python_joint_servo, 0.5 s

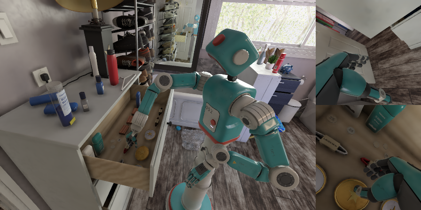R joints 100 13 -142 68 99 -45 109, 429 -99 78, -12 36 -93, 60 -72 -36, 26, tips 10 13 82, 14 49 83, 3 48 83, -8 49 80, -19 51 72. L joints -17 42 -21 141 1 -75 46, 229 147 60, 0 0 -100, -100 0 0, 63, tips 10 8 81, 14 -69 82, 3 -70 83, -8 -70 80, -19 -69 68. Torso joints 434. Camera 528 393 649, -34 -76 -55, -92 38 5
right.servo_j([1.750, 0.223, -2.474, 1.180, 1.725, -0.777, 1.906])
right.gripper.move(0.026)
right.move_thumb(0.010, 0.013, 0.082)
right.move_index(0.014, 0.049, 0.083)
right.move_middle(0.003, 0.048, 0.083)
right.move_ring(-0.008, 0.049, 0.080)
right.move_little(-0.019, 0.051, 0.072)
left.servo_j([-0.305, 0.731, -0.375, 2.461, 0.024, -1.302, 0.799])
left.gripper.move(0.063)
left.move_thumb(0.010, 0.008, 0.081)
left.move_index(0.014, -0.069, 0.082)
left.move_middle(0.003, -0.070, 0.083)
left.move_ring(-0.008, -0.070, 0.080)
left.move_little(-0.019, -0.069, 0.068)
torso.move(0.434)

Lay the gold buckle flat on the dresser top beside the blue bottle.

right.servo_j([1.587, 0.259, -2.378, 1.101, 1.570, -0.777, 1.882])
right.gripper.move(0.025)
right.move_thumb(0.009, 0.013, 0.082)
left.servo_j([-0.304, 0.732, -0.374, 2.465, 0.026, -1.305, 0.799])
torso.move(0.433)
